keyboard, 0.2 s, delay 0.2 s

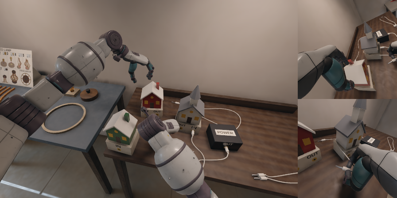R 90 639 478, -11 94 33, 95 0 31, 0, tips 25 43 132, 27 70 135, 9 56 78. L -38 423 685, 8 99 6, -94 10 -34, 62, tips 21 -16 153, 30 -99 154, 6 -99 154. Base. Camera 702, 0 64 76, 100 0 0

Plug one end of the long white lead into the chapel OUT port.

B 10 34 -3.4
